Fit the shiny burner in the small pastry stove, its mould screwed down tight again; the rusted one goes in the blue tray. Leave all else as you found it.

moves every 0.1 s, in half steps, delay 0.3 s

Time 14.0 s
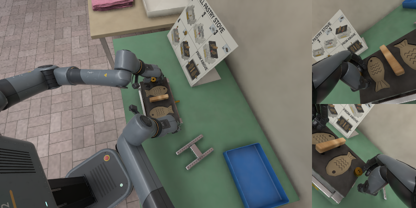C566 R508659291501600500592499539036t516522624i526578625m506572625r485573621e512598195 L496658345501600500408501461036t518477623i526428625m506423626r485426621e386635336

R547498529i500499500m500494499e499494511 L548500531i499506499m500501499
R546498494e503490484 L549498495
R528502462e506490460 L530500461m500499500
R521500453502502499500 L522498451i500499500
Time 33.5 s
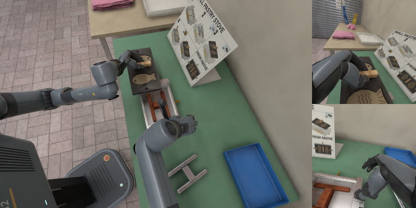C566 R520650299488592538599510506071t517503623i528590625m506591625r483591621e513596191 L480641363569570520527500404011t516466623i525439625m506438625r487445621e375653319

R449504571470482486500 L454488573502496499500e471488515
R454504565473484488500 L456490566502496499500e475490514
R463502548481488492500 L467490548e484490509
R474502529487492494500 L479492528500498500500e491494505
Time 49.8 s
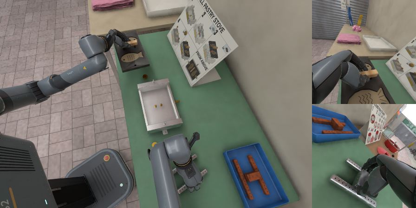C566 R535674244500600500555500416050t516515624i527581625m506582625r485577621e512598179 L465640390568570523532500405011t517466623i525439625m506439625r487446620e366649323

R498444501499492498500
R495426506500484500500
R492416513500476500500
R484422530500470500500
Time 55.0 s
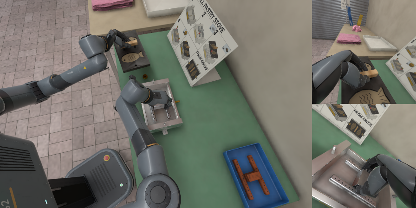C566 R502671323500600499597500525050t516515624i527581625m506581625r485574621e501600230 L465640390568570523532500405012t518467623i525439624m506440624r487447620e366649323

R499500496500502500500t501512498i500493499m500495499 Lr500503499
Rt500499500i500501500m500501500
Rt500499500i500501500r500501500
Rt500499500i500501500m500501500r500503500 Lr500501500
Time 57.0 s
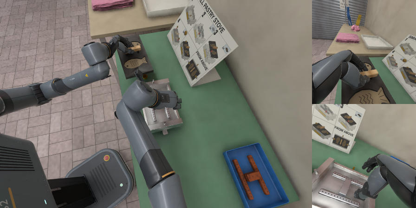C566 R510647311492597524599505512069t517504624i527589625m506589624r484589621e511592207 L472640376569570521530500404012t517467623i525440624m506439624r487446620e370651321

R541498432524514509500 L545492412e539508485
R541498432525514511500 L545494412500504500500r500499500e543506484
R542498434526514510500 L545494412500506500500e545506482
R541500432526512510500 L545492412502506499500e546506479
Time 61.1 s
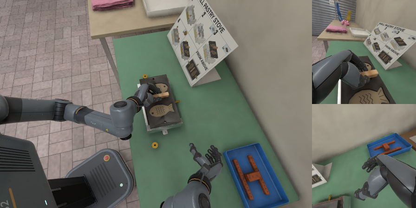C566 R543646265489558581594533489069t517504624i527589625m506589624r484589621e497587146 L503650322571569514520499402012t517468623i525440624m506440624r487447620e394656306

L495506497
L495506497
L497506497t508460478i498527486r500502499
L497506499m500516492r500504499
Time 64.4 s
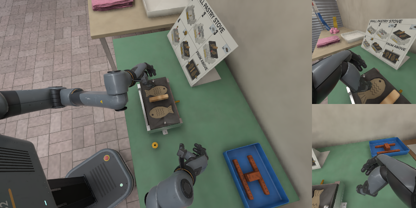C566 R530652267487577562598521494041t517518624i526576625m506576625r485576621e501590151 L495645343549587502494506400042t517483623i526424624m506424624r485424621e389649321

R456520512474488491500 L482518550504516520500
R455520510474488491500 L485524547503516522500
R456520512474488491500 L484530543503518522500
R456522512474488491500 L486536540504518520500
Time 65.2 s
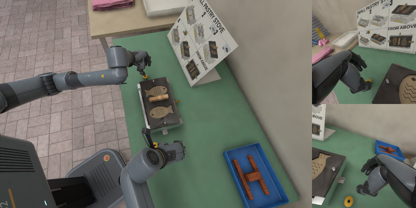C566 R512661270491595529600507506041t517518624i526576625m506576625r485576621e509596167 L487654363521598498468505405042t517483623i526424624m506424624r485424621e384641331

R459520511476488491500 L501542502503514516500
R469516508483492493500 L500532500502510512500
R478510505488494495500 L500518500502506508500
L501506497
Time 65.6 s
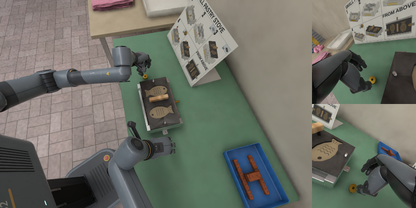C566 R501666272497600508599502515041t517518624i526576625m506576625r485576621e511602182 L485665367504600499455501411042t517483623i526424624m506424624r485424621e384639333

L501502497500500500500
L500500500
hold
hold
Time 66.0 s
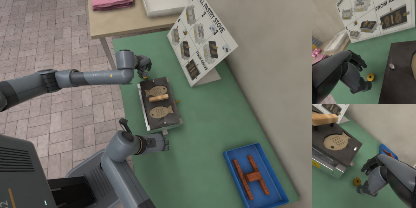C566 R498668273500600500598500519041t517518624i526576625m506576625r485576621e511603186 L485669367499600500452500413042t517483623i526424624m506424624r485424621e385639333

hold
R500500500 L500500500
R501502502 L501502502
Re501496504
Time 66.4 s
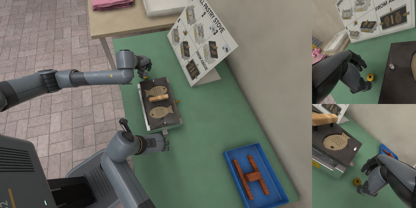C566 R498668273500600500598500519041t517518624i526576625m506576625r485576621e511603186 L485669367500600500452500412042t517483623i526424624m506424624r485424621e385639333

hold
hold
hold
R499508498t500503500i500498500m500499500r500498500 L499506498t500497500i500501500m500501500r500502500
R499516498t501508499i500495499m500498499 L500514500t501487498i500506499m500504499
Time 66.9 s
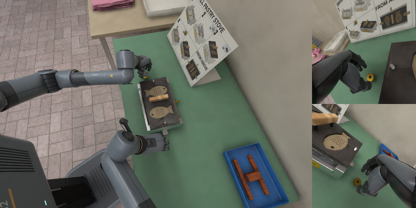C566 R498669273500600500598500519041t517518624i526576625m506576625r485576621e512603187 L485669367500600500452500412042t517483623i526424624m506424624r485424621e385639333

R499526498t500503500i500497500m500499500 L500524500t500497500i500501500m500501500e494500500
R499532498t500499500i500501500m500499500 L500530500t500487498i499507499m500504499
R499534498i500502500 L500530500t499505501i500498501m500500501
R499528498 L499526498
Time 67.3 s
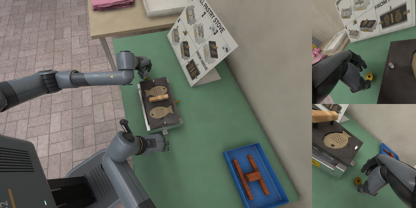C566 R498672273500600500598500519034t517523623i526572624m506575624r485575621e511604187 L485672367500600500452500412032t518475622i526428624m506426624r485426621e384639332

R500520500 L499520498
R500514500 L498512501i500499500m500499500
L500506500
L500502500
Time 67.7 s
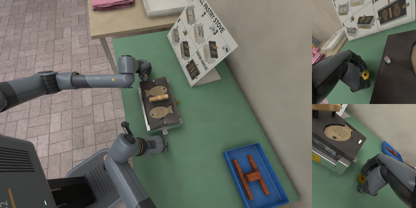C566 R498678273500600500598500519037t517520624i526574624m506574624r485575621e511607187 L485678367500600500452499412036t517479623i526426625m506426625r485426621e384641331

hold
hold
R502500499500502500500t500506500i500495500m500495500r500495500 L501498502502502499500t500495500i499505500m500506500r500505500
R503500501498502501500t500511500i499490500m500489500r501489500 L501498502502504499500t500489500i499511500m500511500r501510500
Rt500511500i499489500m500488500r501488500 Lt500489500i499512500m500512500r501511500
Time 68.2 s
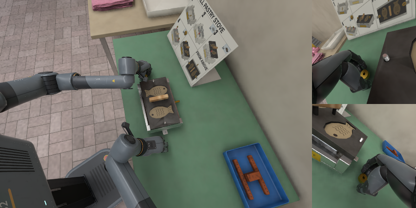C566 R498679273500600500598500519037t517520624i526574624m506574624r485575621e510608187 L485678367500600500452500412038t517480623i526426625m506426625r485426621e384641331

Rt500502500i500499500m500499500r501494500 Lt500498500i500501500m500501500r501506500
Rt501506498i500499499m500501499r500498500 Lt501494499i500502499m500500499r500503500
Rt501511496i500496498m500500498 Lt501489497i500504498m500501498
Rt501512497i500494499m500497499 Lt501488497i500506498m500503498r500501500
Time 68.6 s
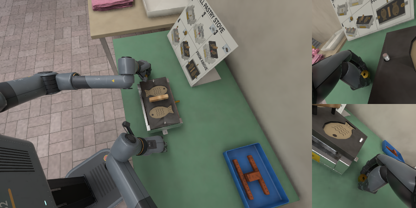C566 R498679273500600500598500518022t517527624i525566625m506566625r486563621e510608188 L485678368500600501450500413022t516473624i525435625m506435625r486437621e383641331

Ri499493499m500495499r500499500 Lt501488497i499508498m500506499r500502500
Rt501509498i499492498 Lm500506499r500503500
R500498500t501510498m500494499r500498500 L500498500r500502500
R500494500 L500494500t502489497
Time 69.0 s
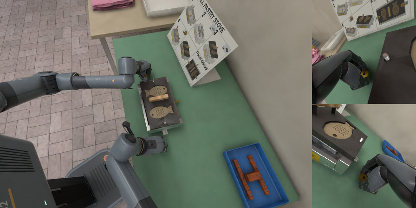C566 R498679273500600500598500518020t517530623i525567625m506567624r486563621e510608188 L485678368500600500450500413020t516470623i525434624m506434624r486438621e383641331

R500486500500498500500 L500488500
R499472498500492500500e506476492 L500474500
R500454500500486500500e508464485 L500460500500504500500
R501436504500476500500e507454477 L501442497500508500500
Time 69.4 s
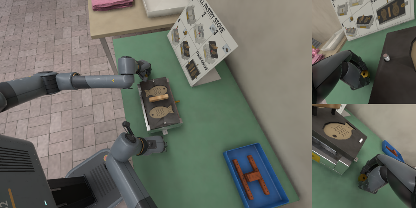C566 R498677273500600499598500519020t516529624i525566624m506566625r486561621e511607187 L485677368500600500450500413020t516471623i525435625m506434625r486440621e383641332

R504428507500468500500m500496498 L501432496500510500500
R512426517500466500500t502512496 L506428487500512500500
R520432529501464502500 L514430479500514500500
R527446544501464502500 L521442468498514501500
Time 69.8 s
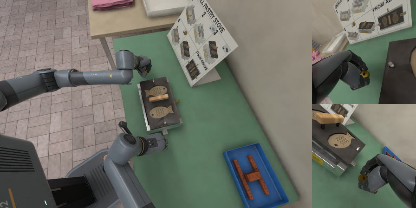C566 R499665274500600500594500535020t516529624i525566624m506566625r486561621e512598183 L486666367500600501446501416020t516471623i525435625m506434625r486440621e384638334

R533460552502464499500 L528454457498512501500
R540476559502464499500e503478516 L532472450500512500500e527492500
R540488559500468500500 L534486447500512500500e525494498
R532496547500476500500 L526494456500510500500
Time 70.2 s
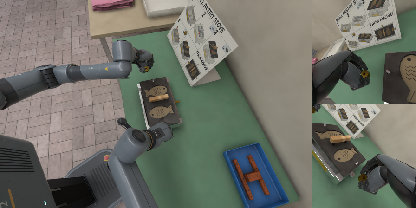C566 R504653282500600500581500559020t516530623i525566624m506566624r486561621e512591181 L490653361500600500438500421020t516471623i525435625m506434625r486440621e388635336

R520500531502484499500 L518498471500506500500
R509500516502492499500 L508498487
hold
L499498498
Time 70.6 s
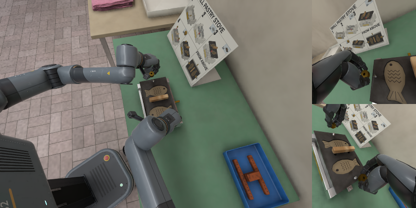C566 R511652292500600499568501573020t516530623i525566624m506566624r486561621e513589185 L496652352500600501433500426020t517471623i525435625m506434625r486440621e393634335

hold
hold
R498502501 L499504498
R496506501 L501508496
R493512504t503511497 L504512492
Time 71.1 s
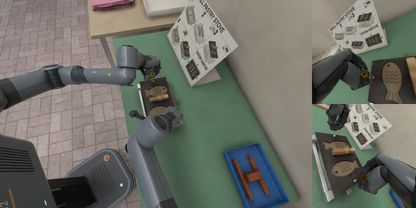C566 R511652293500600500568500574020t516530623i525566624m506566624r486561621e513589186 L496651351500600500433500426020t517471623i525435625m506434625r486440621e393634335

R491514505 L506514492
R492514502 L505512494
R494510502 L503510497
R496508501 L502508499
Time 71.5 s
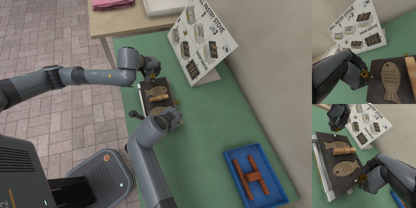C566 R510654294500600500568500574020t517530623i525566624m506566624r486561621e513590187 L497653350500600500433500426020t517471623i525435625m506434625r486440621e393635334

R500506500 L500506500
R500506500 L498506501
R500506500 L499508498
R500508500t501511497 L499508498
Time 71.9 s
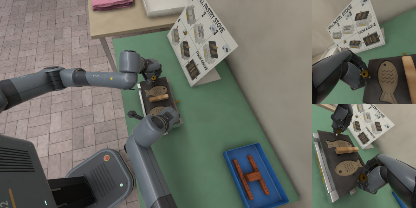C566 R509656294500600500568500574020t518530623i525566624m506566624r486561621e513592188 L497656349500600500433500426020t517471623i525435625m506434625r486440621e393636334

R500510500 L500510500
R500508500 L498508501
R499506498 L498504501
R499502498 L498504501
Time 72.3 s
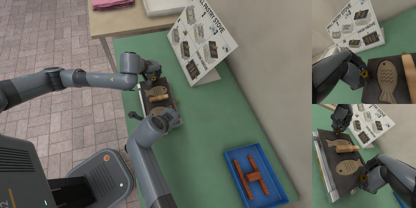C566 R509658294500600500568500574020t517530623i525566624m506566624r486561621e513593188 L497657349500600500433500426020t517471623i525435625m506434625r486440621e393636333

hold
hold
R500502500t500505499i500496499m500498499 Lt501494499i500504499m500502499
R499502503t500501500i500499500m500499500 L499506503498502501500t500501500i500501500m500501500
Rt500499500i500501500m500501500r500501500 Li500499500m500499500r500499500
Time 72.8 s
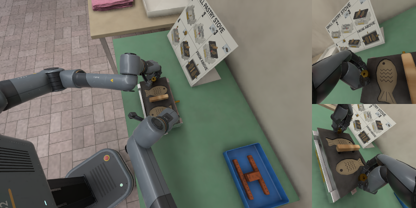C566 R509659294500600500568500574020t517530623i525566624m506566624r486561621e513593188 L497658349501600501433501426020t517471623i525435625m506434625r486440621e393636333

Rt500499500i500502500m500502500r500502500 L497506503t500501500i500498500m500498500r500498500
R488502510501498502500t500498500i500503500m500503500r500503500 L488504510500498500500t500502500i500498500m500497500r500497500
R478500516t500498500i500503500m500503500r500504500 L480500515500498500500t500502500i500497500m500497500r500496500
R467498508t500496500m500504500r500504500 L469498508t500505500i500495500m500495500r499490500
R467498494e500498506 L467498494
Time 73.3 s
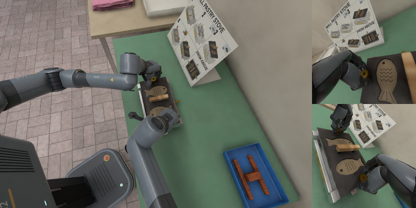C566 R509659295500600500568500574024t517528623i525568624m506568624r486562621e513594189 L497659350500600500432500427024t517473623i525432625m506433625r486439621e392637333

R491498480e500490487 L493498479i500497500m500498500
R517500469m500497499 L525498467i500500499
R533502458500500500500m500493498r501493499 L540498456i500503499r500499500
R539502458m500491498r500497499 L543498457i499507499
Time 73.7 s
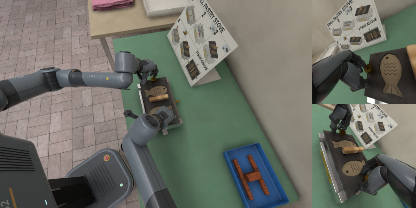C566 R504659296500600500567500574033t517524623i526570624m506577625r485572622e513593189 L491659351500600500433500426035t517477623i526424625m506428625r485429621e388638334

R550502492m500491498r500499500 L548498493i499507499
R548500533i499491499m500497500r500501500 L548498533i500503500m500507498
R514498544t500499500m500501501r500503500 L514500544
R474500536i500499500r499506500e502502533 L476502535m500501500e473496515
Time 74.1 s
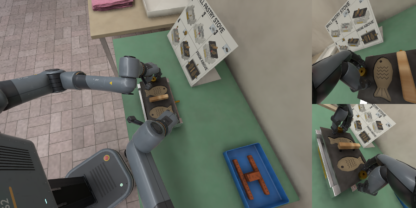C566 R511659290500600500567500575034t517523623i526577625m506571624r486566621e513592183 L499659345500600500433500426037t517478623i526427624m506423626r485428621e396637331

R461498536t502500500i500502500 L461500536
R460496540m500501500 L463498541t496499500m500499500
R452498515t507507500 L451500518t494495499
R448502477t505508499 L445502480t496492499
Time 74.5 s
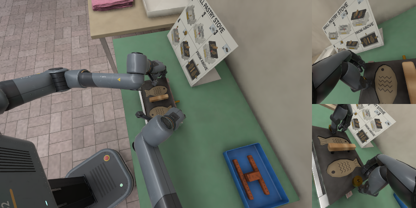C566 R513659296499600500567501574036t511518623i526570624m506571624r485570621e513593191 L501659351500600499432500427036t521481624i526428624m506428624r485428621e395635334

R481502454t501502500 L480500456t499497499
R523496448t499500500e499486452 L526494450t501500500
R542502449e498478448 L549496451
R547504456t499499500m500492498e496484455 L552500452e547496489
